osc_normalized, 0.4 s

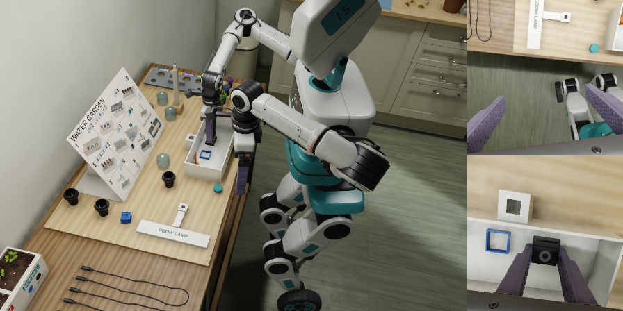R 417 -164 58, -2 0 -100, -25 -97 0, 39. L 339 281 331, 0 0 -100, 0 -100 0, 128. Base. Camera 425 1026 1148, -6 -70 -71, -100 3 6

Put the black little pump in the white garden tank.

[0.000, 0.000, -0.080, 0.000, 0.000, 0.000, 0.45, 0.000, 0.000, 0.000, 0.000, 0.000, 0.000, -1.00, 0.000, 0.000, 0.000]
